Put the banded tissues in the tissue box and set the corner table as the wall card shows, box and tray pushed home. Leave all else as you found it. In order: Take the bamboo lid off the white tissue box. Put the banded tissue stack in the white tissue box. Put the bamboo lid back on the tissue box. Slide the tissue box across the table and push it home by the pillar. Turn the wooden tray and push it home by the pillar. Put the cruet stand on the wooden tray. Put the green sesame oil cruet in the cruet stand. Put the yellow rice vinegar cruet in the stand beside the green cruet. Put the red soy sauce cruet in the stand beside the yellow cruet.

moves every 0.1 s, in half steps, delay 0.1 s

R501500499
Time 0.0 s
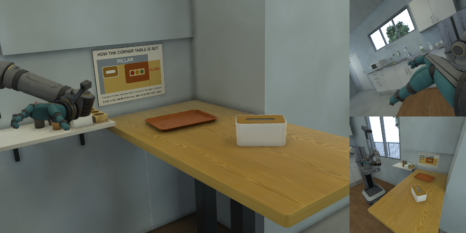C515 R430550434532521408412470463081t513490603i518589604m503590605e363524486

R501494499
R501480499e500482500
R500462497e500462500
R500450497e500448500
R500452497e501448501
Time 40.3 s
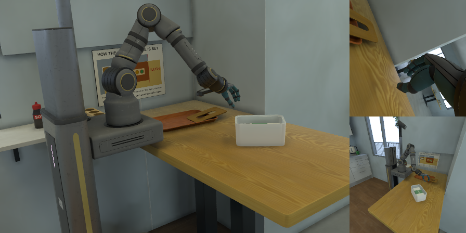C515 R560587613544588517548461579025t513520604i517557605m503559605e480496593

R445506610518524499500t500497501
R446504606518522499500t500498500i500502500m500501500
R448504605517522500500
R451504605518522502500
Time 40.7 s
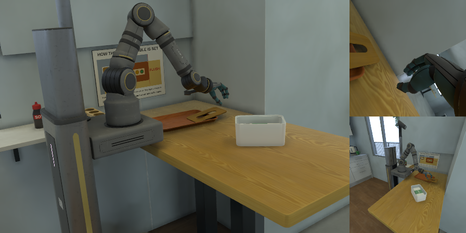C515 R550588632547586521558452566030t513518605i518560605m503561605e472495598

R451504605517524503500
R454504602518524505500
R459506597518524505500e459522553
R470510587520522506500
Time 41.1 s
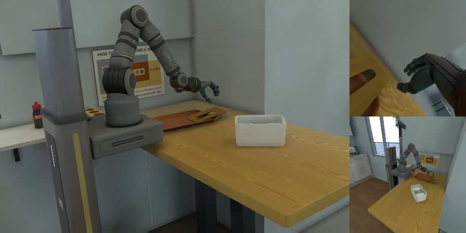C515 R542588650548585523567448553030t513518604i517560605m503561605e465496605

R486516566517520506500
R499518542513516505500
R504512521
R504506507504504502500
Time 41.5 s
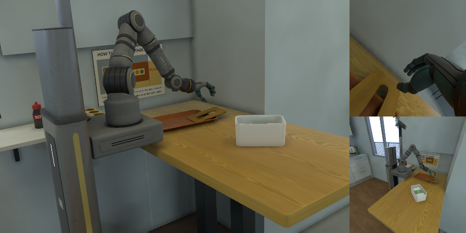C515 R539591661548584525574446540030t513518604i517560605m503561605e461501613

R503500500
hold
hold
hold
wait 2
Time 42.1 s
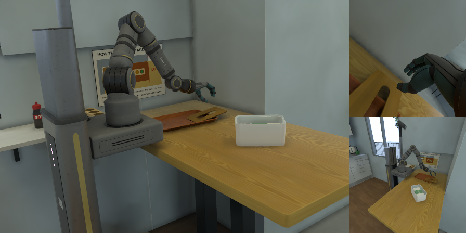C515 R539591662548584525574446539030t513518604i517560605m503561605e461502614

R503500497
hold
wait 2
R507508502502500496500
R513520505504500490500
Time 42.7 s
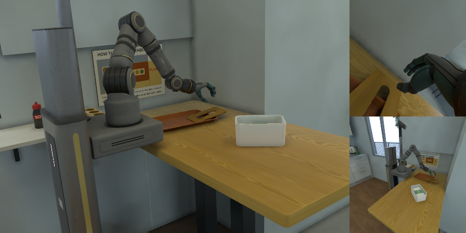C515 R539591662548584525574446539030t513518604i517560605m503561605e461502614

R521538510509502483500
R525552515512502478500
R527562513513502476500
R524566510512500478500
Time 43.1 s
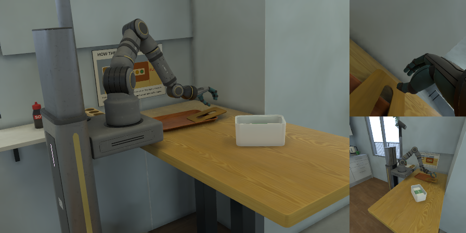C515 R543598664557577529569437535030t513518604i517560605m503561605e463509621

R520558509510500482500
R520546509507500487500
R522528509504500493500
R524514510502500496500
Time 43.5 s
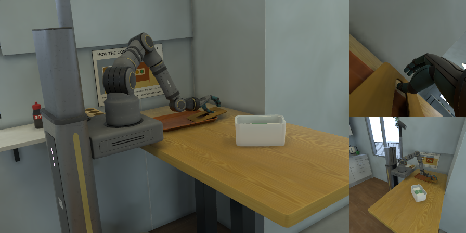C515 R547607666564569533562428531030t513518604i517560605m503561605e467523629

R518504508
hold
hold
hold
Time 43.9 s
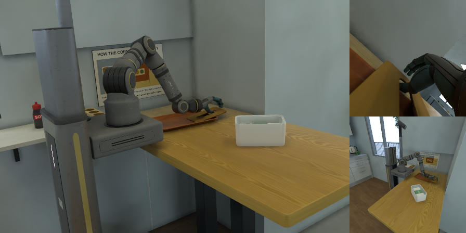C515 R550608667565568533561427531030t513518604i517560605m503561605e469527630

Rt500503500i500498500m500497500
Rt500505500i500496500m500495500
Rt500505500m500495500
Rt500504500i500496500m500495500
Rt500504500i500496500m500495500
Rt500504500i500496500m500495500
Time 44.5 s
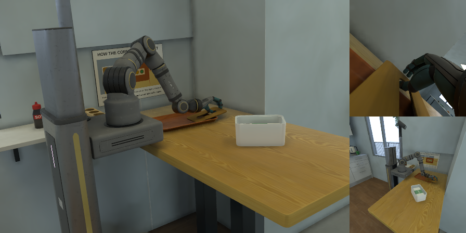C515 R550608667565568533561427531021t513523604i517556605m503555605e469526630

Rt500504500i500496500m500495500
Rt500499500i500496500m500500499
Ri500496500m500501500
Ri500495500
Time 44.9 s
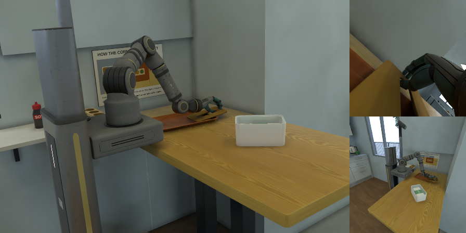C515 R550608667565568533561427531015t513524605i517551605m503551605e469526630

R501500499i500495500
Rt500505499i500499499m500499499
Rt501512497i500497498m500497499
Rt501518495i500493497m500495498
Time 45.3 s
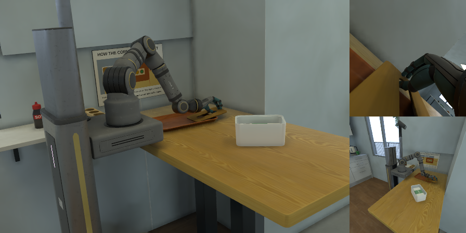C515 R550608667565568533561427531015t513523605i517547605m503552605e469527630

R501496499t501516495i500491497
R501486499i499491497m500495498
R501474499
R500460500t501512496
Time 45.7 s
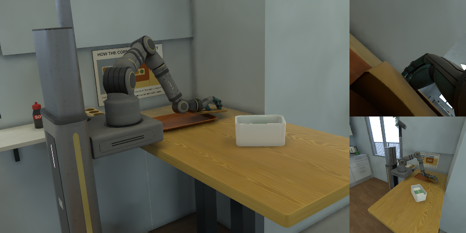C515 R550608667565568533561427531005t513530603i518546604m503549604e469526630

R501452499
R501450499
R503458497t501514495i500491496
R501472499
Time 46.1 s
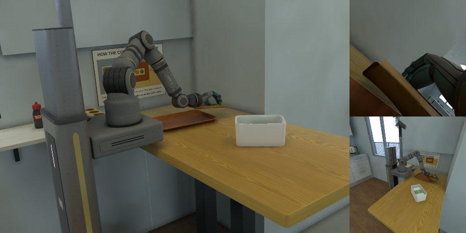C515 R550601667565568533561427531005t513529604i517546604m503548604e468520627

hold
hold
hold
hold
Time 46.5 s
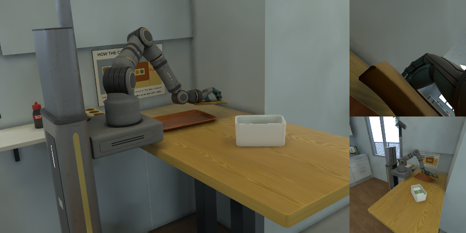C515 R550597667565568533561427531005t513529604i517545604m503548604e467517626

hold
R506498489499504501500
R512494475496510504500
R524488447494516506500e497482489
R534482423493520507500
R544478398493522507500
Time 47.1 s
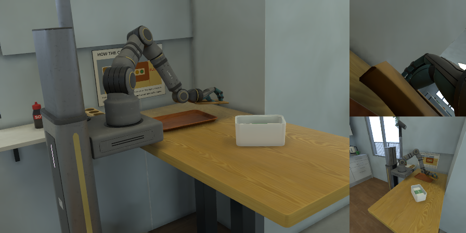C515 R552596662565570528564429529005t513529604i517545604m503548604e467516625

R550474384493524507500
R553474375493524507500
R554472374494524506500
R553472373494522506500
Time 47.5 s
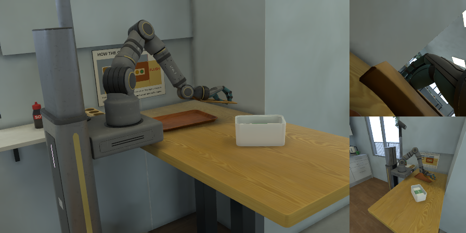C515 R560592642566574516570433523005t513529604i517545604m503548604e469511620

R553472373496522504500
R550472373496520504500
R550472373496520504500
R548474371497520503500
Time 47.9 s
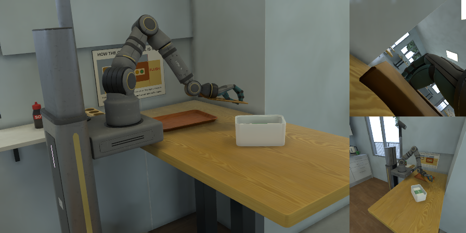C515 R569588620565576505574435516005t513529604i517545604m503548604e474506614

R548474371496520501500e529492470
R547476372497518500500
R547476372496518498500
R547478370497518497500
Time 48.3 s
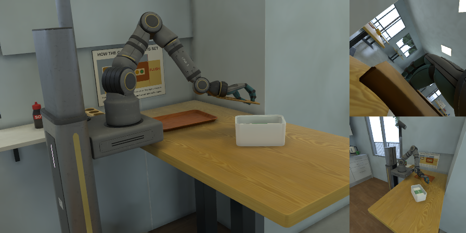C515 R578583598564576497576436509005t513529604i517545604m503548604e479504608

R546482371497518497500
R544490375499518496500
R540498385497516494500
R532512406499514493500
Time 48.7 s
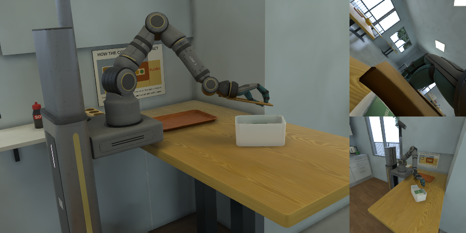C515 R586581576565575489575434501005t513529604i517545604m503548604e486505602

R523526431499512493500
R512538461499508496500
R506540483
R502528496
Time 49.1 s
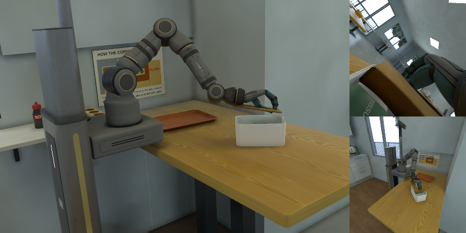C515 R589585565567573484573432497005t513529604i517545604m503548604e494511600

R500514500
hold
hold
hold
hold
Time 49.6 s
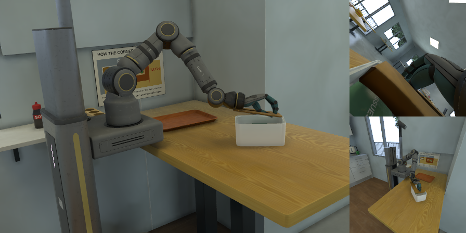C515 R589588565567572484573432497005t513529604i517545604m503548604e496513600

hold
hold
R500500503
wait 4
R507504502502500496500
R515508505502500493500
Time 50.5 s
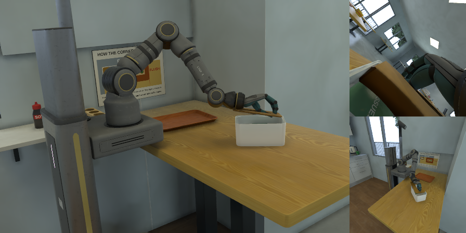C515 R589588565567572484573432497005t513529604i517545604m503548604e496513600

R521516508500498489500e520538512
R524520508499498487500
R521520508500498489500
R517516506500500492500
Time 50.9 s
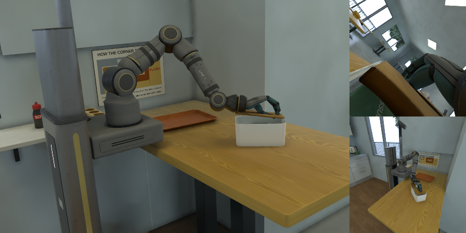C515 R592590566571569484569428498005t513529604i517545604m503548604e499518602

R513508507
R513506507503500497500
R511504506504500499500
R508506503509500497500
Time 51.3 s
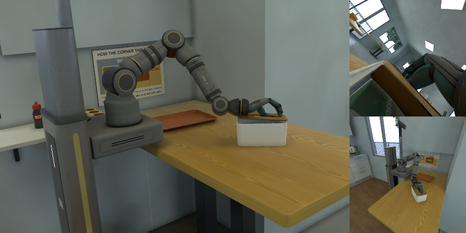C515 R595592567574566485566425497004t513529604i517545604m503547603e501522602

R503508500510500496500
R503510500514500495500
R504510499513502493500
R504510499509502495500
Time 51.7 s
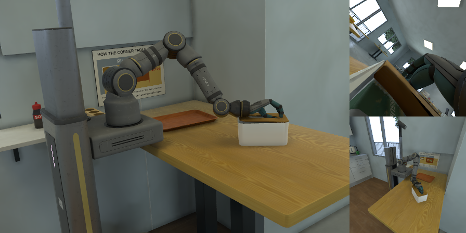C515 R596593568576565489564424493004t513529604i517546604m503547603e502524602

R504510499504500496500
hold
hold
hold
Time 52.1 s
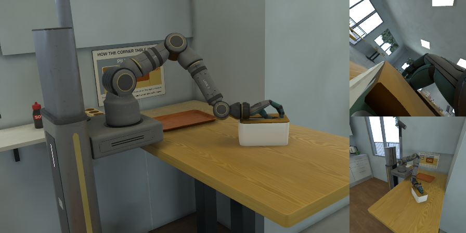C515 R596593568578562491561421490005t512530604i517546604m503548603e503525601

R503504500497500506500
R503502500493500507500
R503498500490500510500
R501494501488500508500
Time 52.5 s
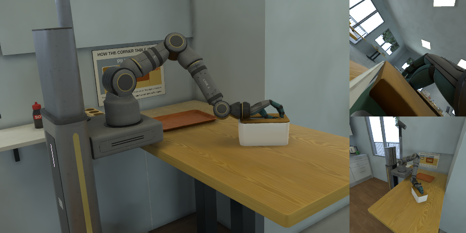C515 R597593568577563490562422491005t513530604i517546604m503548603e503525601

R501492501488500508500
R503492503490500507500
R504494504
R508498506m500498500
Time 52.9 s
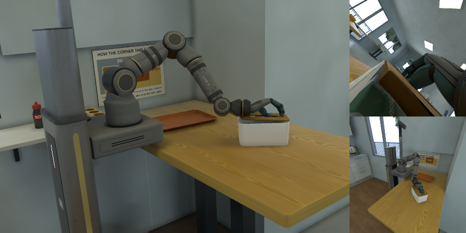C515 R597592568574565486566425496004t513530604i517546604m503547603e501523602

R507502504503500500500
R504506502509500497500
R501508499513500496500
R501510499511500495500
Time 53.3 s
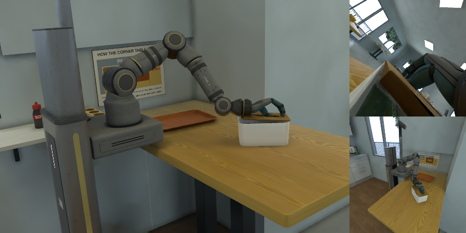C515 R598593569575565487565424494004t513529604i517546604m503547604e502523602

R501510499510500493500
R501510499506500494500
R504510499504500496500
hold
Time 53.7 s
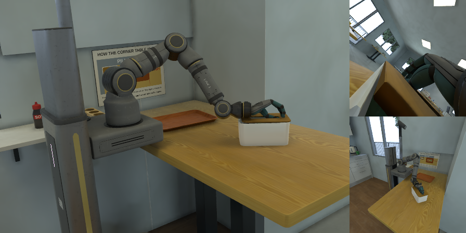C515 R598593569578562491562422490005t512530604i517546604m503548604e503525601

hold
hold
hold
R499498499
R496488498498500504500
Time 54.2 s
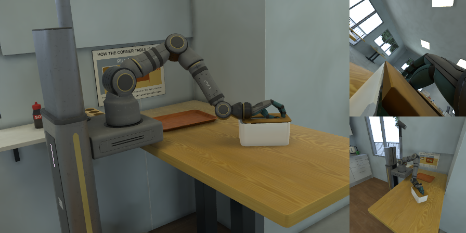C515 R598593568578562491561421490005t512530604i517546604m503548604e503526601

R492480497494500508500
R487476498490500512500
R486480497490500515500
R486484497491500514500
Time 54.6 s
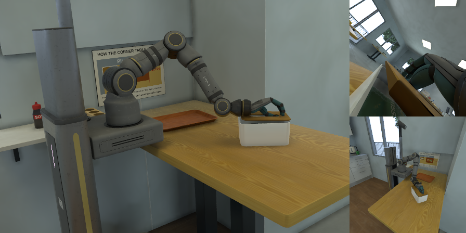C515 R597591568576564489564423492004t512529604i517545604m503547604e501522601

hold
R496494498497502506500
hold
R500500500t503514495
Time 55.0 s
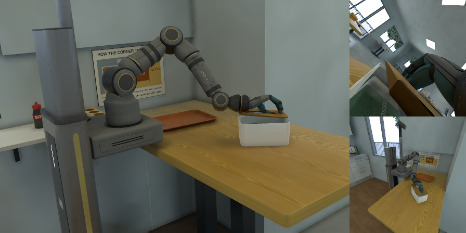C515 R595589568572568486568427495004t512529604i517545604m503547604e499518601

hold
hold
hold
R501502501497498497500
R500506503493498496500
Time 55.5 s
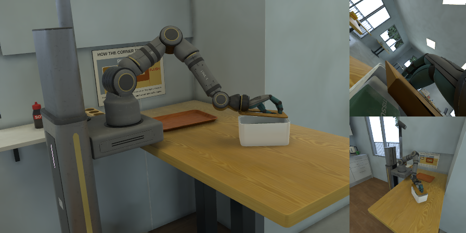C515 R595589568571569486569428495004t513529604i517545604m503547604e499518601

R501514504492498494500
R503516503493498493500
R507516504
R510510504499498496500
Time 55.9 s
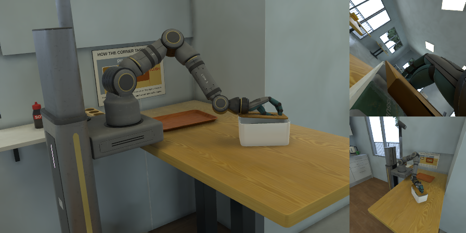C515 R595591568574565484566425499004t513529604i517545604m503547604e500521603

R513504507500500497500
R513502507501500499500
R511502506506500497500
R506506503509500497500
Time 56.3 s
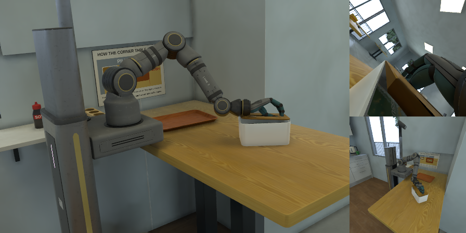C515 R597592569575564484565424499004t513529604i517545604m503547604e501524603

R503508500513500496500
R501508499514502495500
R503508497513502493500
R503506497509500495500
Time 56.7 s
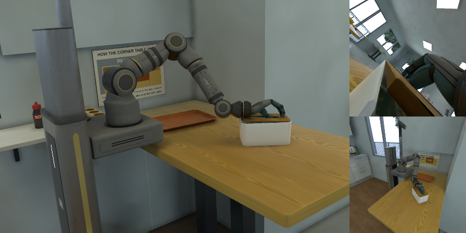C515 R598594570577563488563422493004t513529604i517545604m503547604e502525602

R503504500504500496500
R501502499
hold
hold
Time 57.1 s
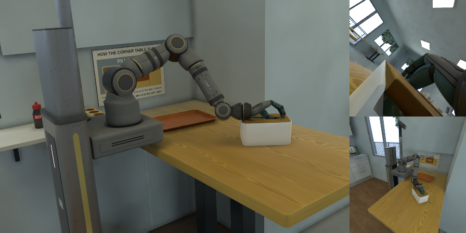C515 R598594569578561490561421491004t513529604i517545604m503547604e503526601

Rt501507498i500496499m500499500
Rt500499500i500500501m500499500
Ri500501500m500501500
Rt500499500i500502500m500502500
Rt500499500i500502499m500503500
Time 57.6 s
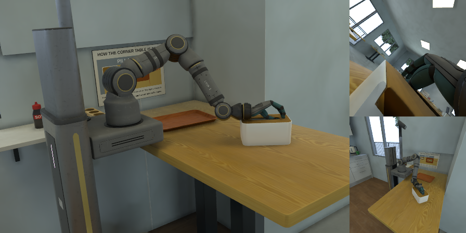C515 R598594569578561490561421491008t513527604i518547605m503548604e503526601

Rt500498500i500503500m500504500
Rt500491500i500511500m500509501
Rt500486500i500517501m500514501
Rt500483500i500519501m500518501
Rt500482500i500519500m500519500
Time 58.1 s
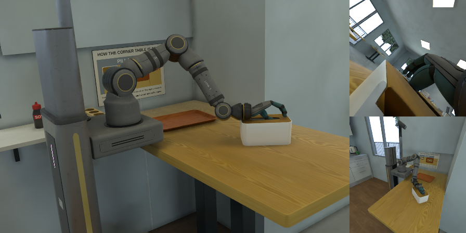C515 R598594569578562490561421491025t512520604i518557605m503558605e503526601

Rt500485500i500515500m500515500
Rt500486500
Rt500486499
Rt500486499
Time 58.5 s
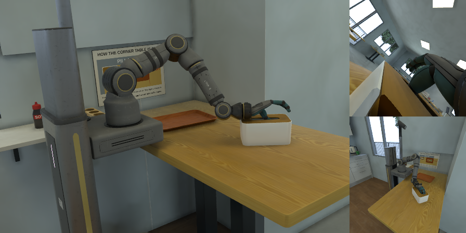C515 R598594569578561490561421491057t513508605i518578605m503577605e503526601

Rt500486498
Rt500486498
R500506500500498503500t500486498
R500506500500496508500t500486498
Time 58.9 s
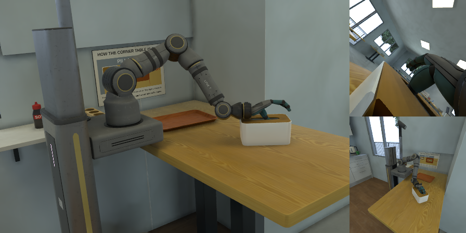C515 R598593569578561490561421491062t513504605i518578605m503578605e503526601

R497502500500492517500t500486498
R492498500501492524500
R483484500501492527500t500486497
R474466502502496528500t500487497
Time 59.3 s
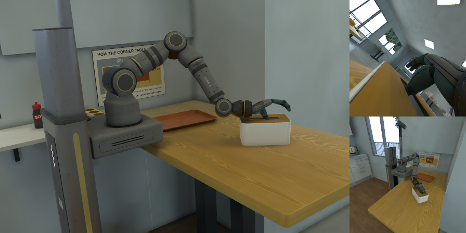C515 R598593569574567493566426493065t513501605i518579605m503578605e502523600

R472450502501498527500
R476442504499500525500t500504501e449426487
R482450501496502528500t500509502e451438489
R486464505491504534500t500510502
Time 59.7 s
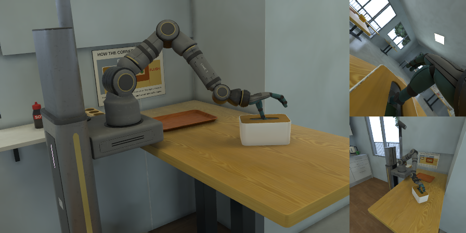C515 R593587570563578494577437494076t513490603i518579605m503578605e495511598

R486474505486506538500
R484482507483506541500
R481486509485506542500
R481490509483506543500
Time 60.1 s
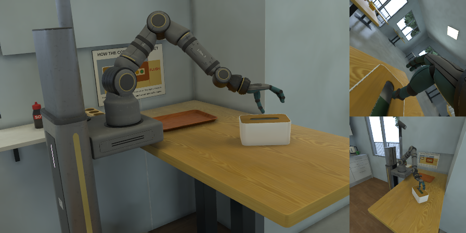C515 R590582571545588487589454495067t513499605i518579605m503578605e488503596

R481490509483506543500
R481492509483508543500
R483494508486508541500
R486498508488506536500
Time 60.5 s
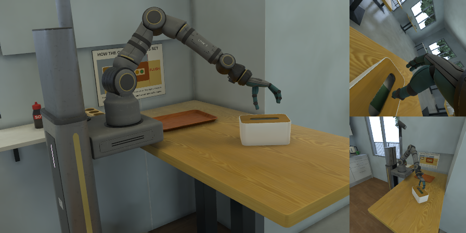C515 R586580572521595477597477495066t513500605i518579605m503578605e485500594

R490502504491506531500
R494506503492504524500
R499508501495502515500
hold
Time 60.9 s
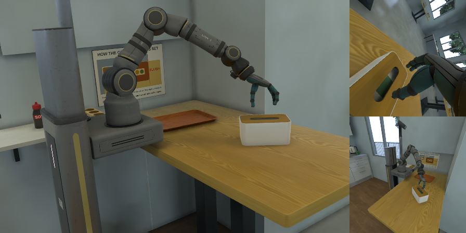C515 R583580572502595470600496492066t513500605i518579605m503578605e487500593

hold
hold
R500516500500502500500
R499532501
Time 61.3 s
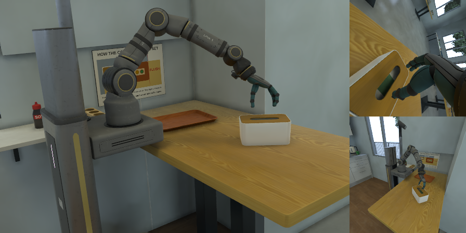C515 R583581573498595469600499492066t513500605i518579605m503578605e487501592

R497554500
R499562499500502500500
R499560493
R500546492
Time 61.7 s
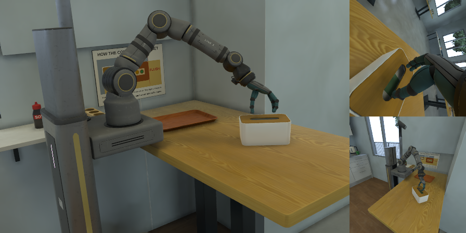C515 R583589573498595469600499491066t513500605i518579605m503578605e490504595

R500528492
hold
hold
hold
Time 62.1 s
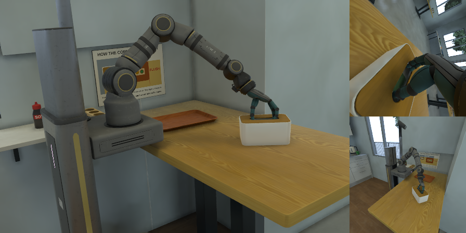C515 R583595571498595469600499491066t513500605i518579605m503578605e492507596

R496500507497496500500
R493500515494488500500
R489500527492478500500
R491500534489470500500
